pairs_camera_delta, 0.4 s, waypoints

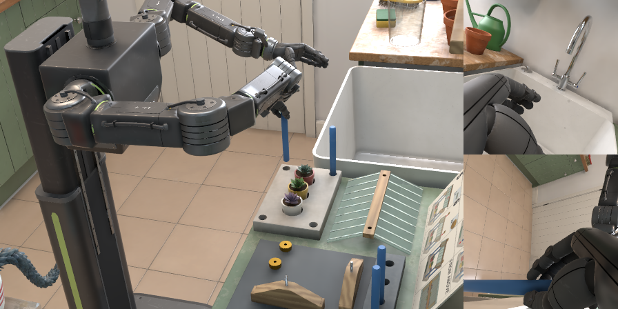R 126 -100 1730, 45 58 68, -55 -42 72, 10, tips 12 28 105, 20 50 106, 5 51 105, -9 35 49, -18 34 45. L 215 -236 1909, 53 73 -43, -85 43 -32, 81, tips 13 10 103, 18 -89 104, 3 -90 105, -11 -90 102, -24 -88 86. Base. Camera 1043, -8 -84 -53

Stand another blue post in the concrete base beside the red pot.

R: position x=+0 y=+7 z=+6 rotation rx=+0.1 ry=-0.3 rz=+0.0 grip=-10 thumb thumb_x=+1 thumb_y=+8 thumb_z=-2 index index_x=-1 index_y=-5 index_z=-2 middle middle_x=+1 middle_y=-3 middle_z=-1 ring ring_x=+0 ring_y=+0 ring_z=+0 little little_x=+0 little_y=+0 little_z=+0 | L: position x=+0 y=+0 z=+0 rotation rx=+0.0 ry=+0.1 rz=-0.1 | base forward=+0 left=+0 turn_left=+0.0
